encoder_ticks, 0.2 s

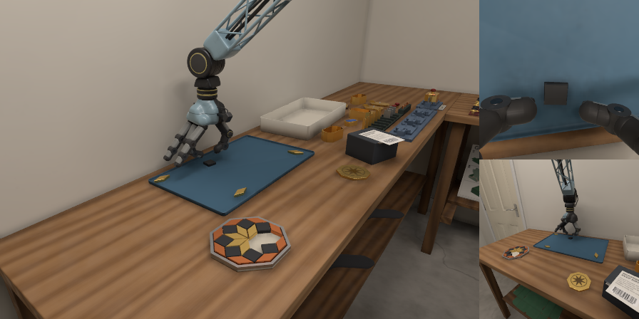R joints 15 65 6 66 -5 48 -67, 896 -168 41, 2 3 -100, 54 84 4, 41, tips 0 -34 158, 30 125 156, 0 30 160, -30 125 157. Torso joints 577. Camera 515 715 445, 28 -87 -41, -96 -30 -2
2222,2793,2118,2793,1996,2599,1282,41,0,-34,158,30,125,156,0,30,160,-30,125,157,577

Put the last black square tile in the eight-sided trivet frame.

2235,2805,2130,2792,2002,2584,1269,32,0,-28,158,30,124,156,0,25,160,-30,125,157,577
